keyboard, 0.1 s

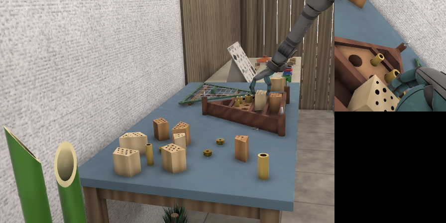R 380 395 1499, 0 100 0, -94 0 34, 38, tips 13 13 104, 20 63 105, 5 63 105. Base. Camera 491, -2 28 96, 100 8 0

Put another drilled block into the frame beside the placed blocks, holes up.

> f2 x15
